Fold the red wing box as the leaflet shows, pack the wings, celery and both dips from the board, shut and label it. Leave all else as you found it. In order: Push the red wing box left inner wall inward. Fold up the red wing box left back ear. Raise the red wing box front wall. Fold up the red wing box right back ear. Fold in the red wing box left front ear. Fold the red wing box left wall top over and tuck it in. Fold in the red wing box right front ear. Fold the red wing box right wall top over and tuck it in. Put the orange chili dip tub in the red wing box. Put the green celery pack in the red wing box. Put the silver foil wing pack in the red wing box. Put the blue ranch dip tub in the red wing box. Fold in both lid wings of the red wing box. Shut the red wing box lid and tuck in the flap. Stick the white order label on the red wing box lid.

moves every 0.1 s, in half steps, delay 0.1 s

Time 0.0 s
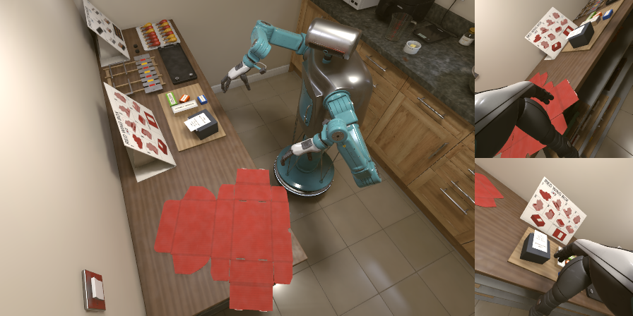C556 R500698482500600500401500489096t515488623i521606624m504606625e533670556 L564718393500600500599500511096t515512623i521394624m504394625e634722377

hold
R500496500 L500496500
R502484501e498504495 L502486501e494492499
R504470500e500500491 L502472501e493482501
R503458499499500502500e506488489 L503458499499500502500e496468500
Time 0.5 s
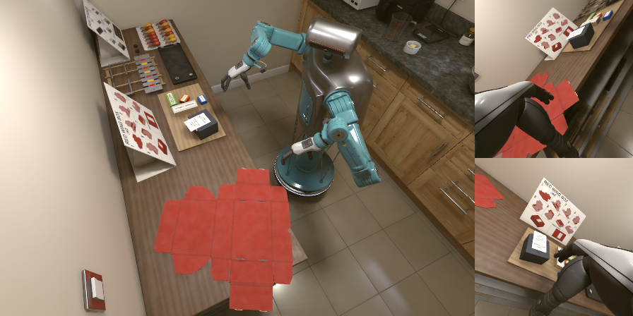C556 R500696482500600500401500489096t515488623i521606624m504606625e533670555 L564715393500600500599500511096t515512623i521394624m504394625e634721377

R503450499e509480487 L503450499e495458497
R500450500e511476488 L500450500e493454496
R500452500e513470489 L498452499e497452496
R500458500e511472492 L500458500e503458499
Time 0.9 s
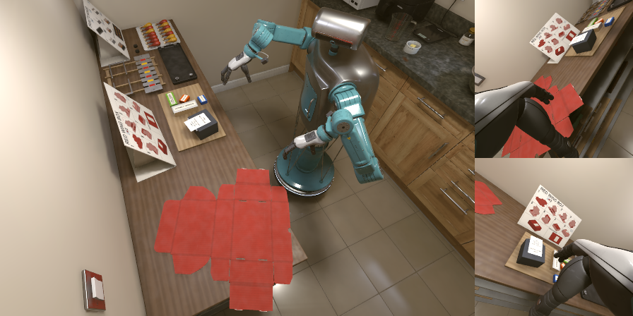C556 R501685482499600499401499489096t515488623i521606624m504606625e535666553 L565705393499600500599501511096t515512623i521394624m504394625e632712377

R500458500e512472490 L502458501e503456499
R500460500e511470492 L500460500e503460499
R500462500e511472492 L500462500e500460500
R498462499e511472492 L500460500e502460501
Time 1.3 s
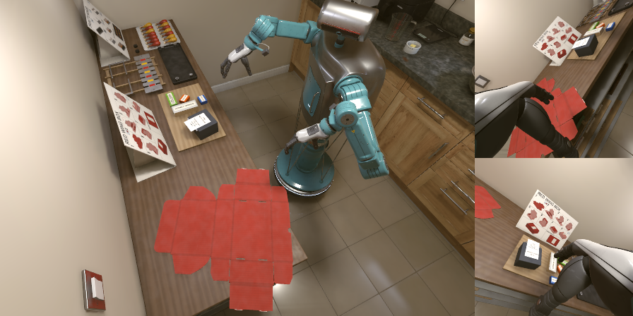C556 R501676482499600500401499489096t515488623i521606624m504606625e537660551 L565696393499600500599501511096t515512623i521394624m504394625e633703376

R500460500e511470492 L500458500e502456501
R500458500e511468492 L497458501e502456501
R498456499e512468490 L497456501e500454500
R497460501e511472488 L498458499e500456500
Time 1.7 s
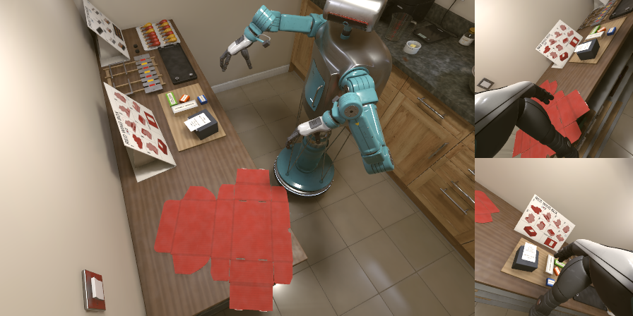C556 R501667482499600500401499489096t515488623i521606624m504606625e540653549 L565687393499600499599501511096t515512623i521394624m504394625e633694376

R497464501e510478490 L500464500e499462502
R498474499e508484489 L500472500e500472504
R498486499501500498500e506496489 L498484499501500498500e497484505
Re503504490
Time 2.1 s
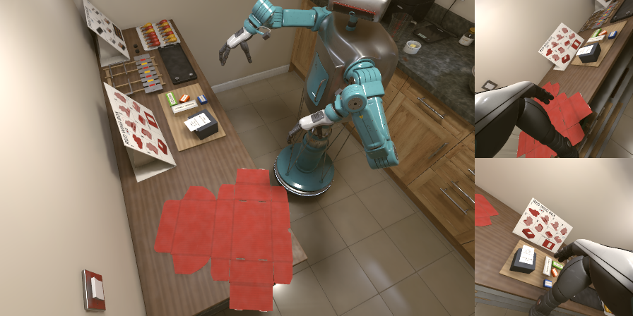C556 R500660482499600500401499489096t515488623i521606624m504606625e542648547 L564680393500600499599500511096t515512623i521394624m504394625e633685377

R498502499500500500500
hold
hold
hold
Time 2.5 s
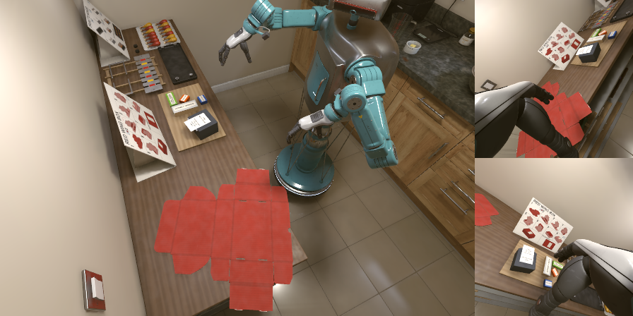C556 R500661482500600500401500489096t515488623i521606624m504606625e542649546 L564680393500600500599500511096t515512623i521394624m504394625e632685377

B501502501
B503508504
B506516509
B509525514
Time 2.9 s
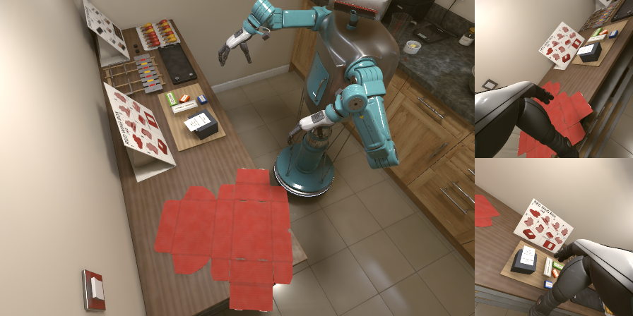C556 R500660480500600499401500488096t515488623i521606624m504606625e542649544 L565679391500600500599500512096t515512623i521394624m504394625e633685376

B511534519
L499502497 B513542522
B516548526
B518553529
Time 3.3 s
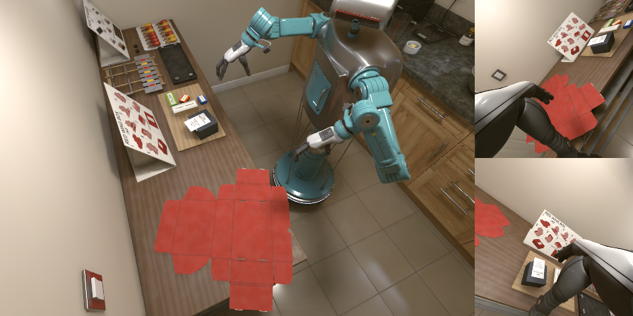C556 R499660455500600500402500482096t515488623i521606624m504606625e537649525 L569680370500600500598500518096t515512623i521394624m504394625e637685361

B519557531
B520561533
B520563535
B521564535
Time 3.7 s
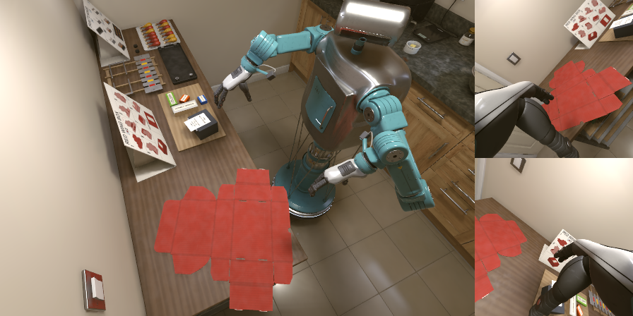C556 R499660415500600500404500473096t515488623i521606624m504606625e531649489 L577680337500600500596500527096t515512623i521394624m504394625e646685336

B521564535
B520564535
B519561533
B519557531
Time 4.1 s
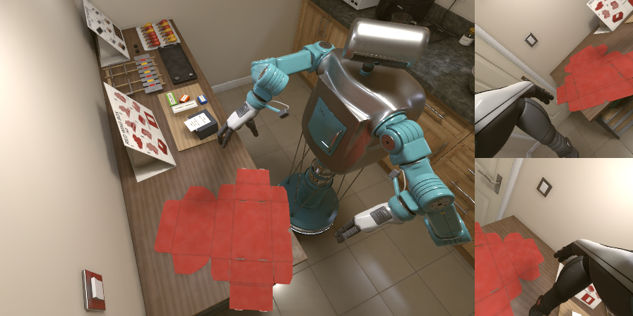C556 R505661371500600500407500462096t515488623i521606624m504606625e528649449 L591680303500600500593500538096t515512623i521394624m504394625e659685309

B517552529
B515547526
B514540522
B511532518
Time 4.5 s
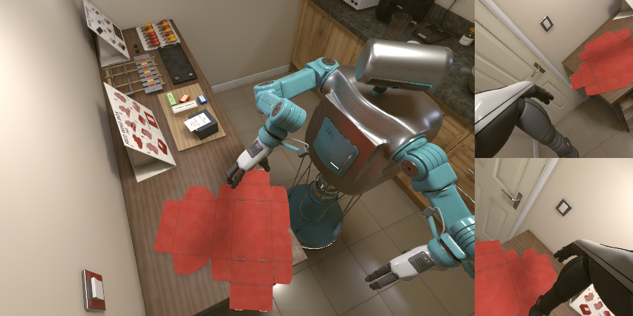C556 R513661337500600500411500455096t515488623i521606624m504606625e529649415 L604680276500600500589500545096t515512623i521394624m504394625e672685288

B508524513
B506516509
B503508504
hold
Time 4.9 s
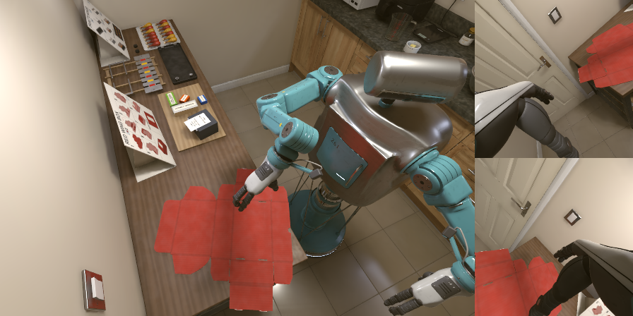C556 R517660323500600500413500451096t515488623i521606624m504606625e531649399 L611680266500600500587500549096t515512623i521394624m504394625e679685278

hold
hold
hold
hold
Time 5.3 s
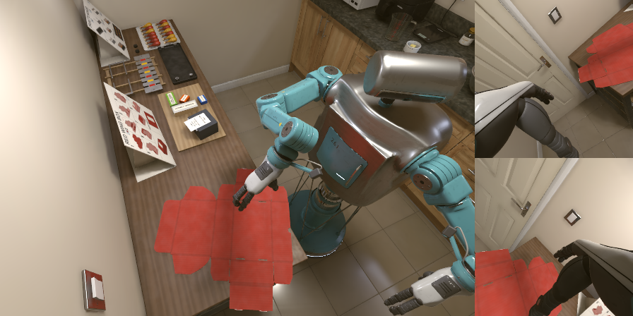C556 R517660324500600500413500451096t515488623i521606624m504606625e531649398 L611680266500600500587500549096t515512623i521394624m504394625e680685278

hold
hold
hold
Le489508499
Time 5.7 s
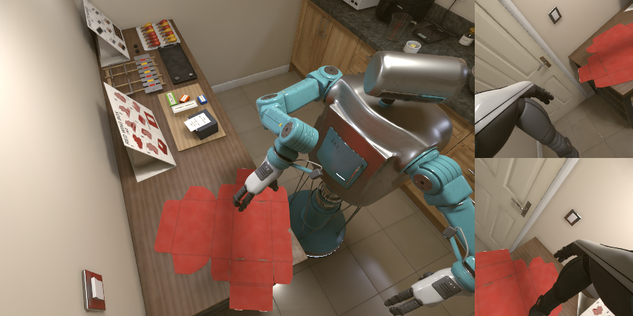C556 R517660323500600500413500451096t515488623i521606624m504606625e531649398 L611680266500600500587500549096t515512623i521394624m504394625e680685278

Le481516497
Le477518497
R499516520e482508522 L476512503500502500500
R497542548501502498500e458516557 L438532510501506498500
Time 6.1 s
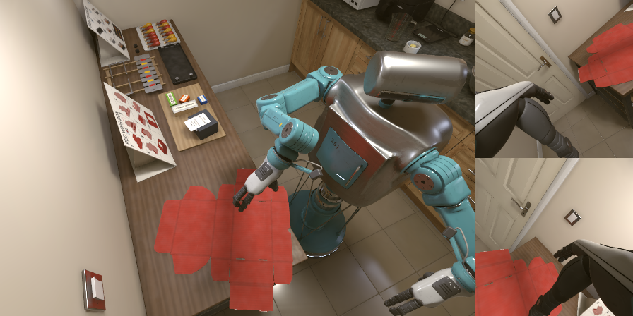C556 R517661323500600500413500451096t515488623i521606624m504606625e531649398 L610680266500600500587500549096t515512623i521394624m504394625e676687277

R493562569501504498500e448516576 L412544516501510498500
R493566573501504498500e451508587 L405546517501512498500e487454477
R496564568502504496500e460500583 L411546514500510500500e481448476
R497556562502504496500e470500573 L420542510500508500500e466474479
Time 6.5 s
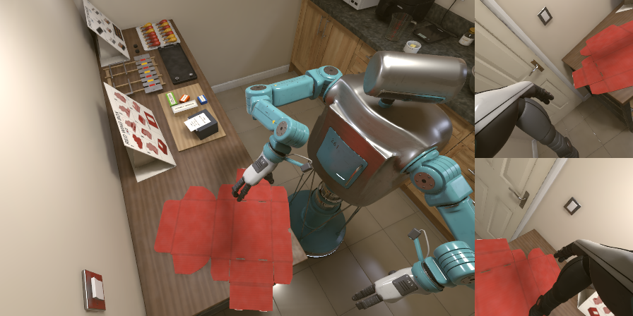C556 R516674337500600500411500454096t515488623i521606624m504606625e521652413 L592689269503600501591497542096t515512623i521394624m504394625e675681274

R495554561502504496500e477516565 L424540511500508500500e438516485
R495558565 L414542513502508501500e413548492
R493564569502502496500 L406546515500510500500
R494566571502504496500 L405548517500512500500
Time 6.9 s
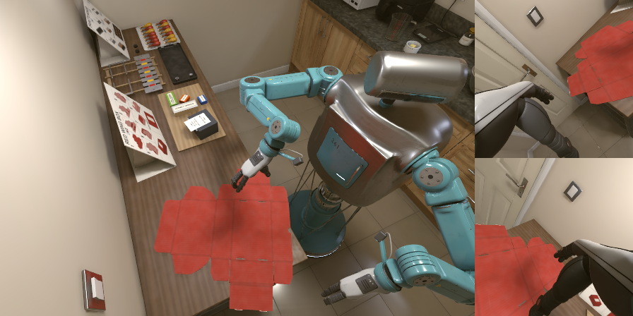C556 R515686351502600501411502455096t515488623i521606624m504606625e515655428 L575698271504600501593496537096t515512623i521394624m504394625e662682270

R495566572502504496500 L407548516500510500500
R496564571502504496500 L408548515500510500500
R495564570 L407548514501510498500
R494566571501504498500 L407548514501510498500
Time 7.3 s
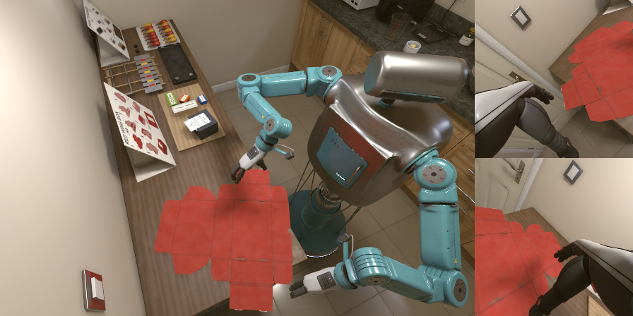C556 R514700366504600501409504458096t515488623i521606624m504606625e513664443 L555709274505600501596495529096t515512623i521394624m504394625e642691273

R495566572501504498500 L408548515498510499500
R495566572502504496500e515522578 L408548515500510500500
R495566572502504496500e520522577 L407548514500510500500
R494566571502504496500e528528576 L407548514500510500500
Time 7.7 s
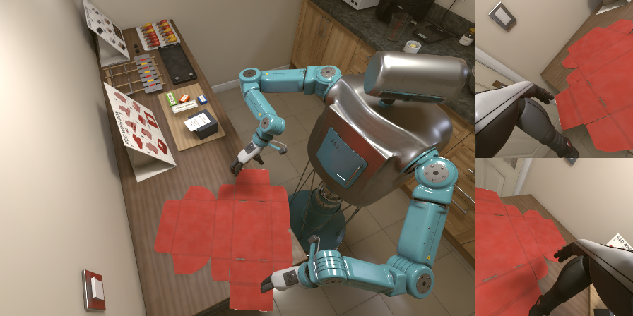C556 R512714382506600502408506461096t515488623i521606624m504606625e516671460 L535719277507600501597493522096t515512623i521394624m504394625e625695278

R495566570501504498500 L408548515500510500500
R494566567501504498500 L409550513500508500500
R492568562 L413554510500508500500
R491570547501502498500 L425560505500506500500
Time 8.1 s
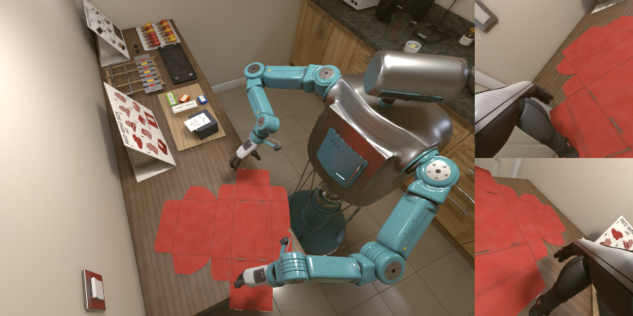C556 R511729397507600503407508463096t515488623i521606624m504606625e522676476 L515729280509600501599491514096t515512623i521394624m504394625e607694287

R488570530 L444566499502504501500
R487562511 L466564496
R489548499 L483554493
R495526497 L494532494499500502500
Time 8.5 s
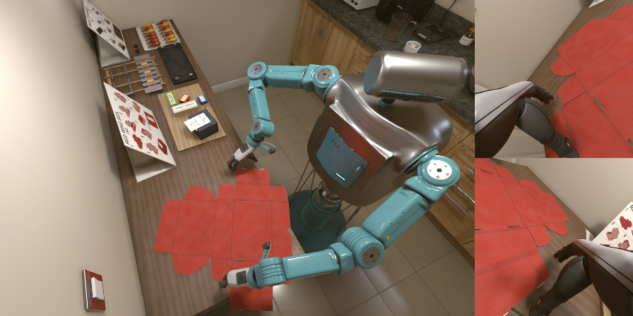C556 R509743402508600503407509464096t515488623i521606624m504606625e526680483 L505742281509600501599491511096t515512623i521394624m504394625e594690297

R498508499 L497512496
R500500500
hold
R501502498 L501502498
R501514494 L503514495
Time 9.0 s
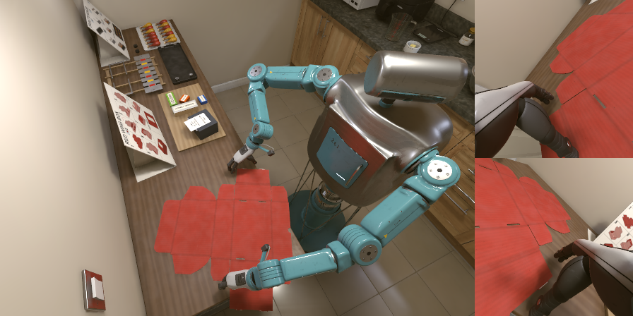C556 R508745402508600503407508464096t515488623i521606624m504606625e526681482 L504745280509600501599491511096t515512623i521394624m504394625e593690299

R503524490 L503524490
R504528488e495512484 L502530488
R504526488 L501526489
R501516494 L503516495
